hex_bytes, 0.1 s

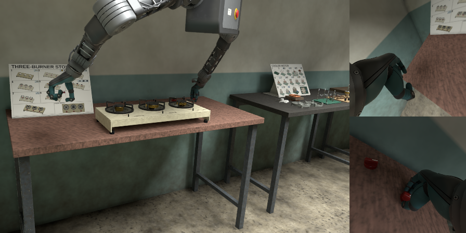R 174 474 2154, 0 100 0, -33 0 94, 28, tips 15 25 124, 24 68 125, 6 69 125, -10 40 65. L -453 313 1218, 0 100 1, 100 0 -4, 18, tips 17 -24 106, 17 -71 107, 6 -43 74, -10 -40 66. Base. Camera 490, 2 27 96, 100 -6 0

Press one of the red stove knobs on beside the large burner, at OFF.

8007FF7ED800800800DF08018157F58007E97F57F97EC7F98008017EA800800800800800800CE7800800800800800800800800800800800800800800800
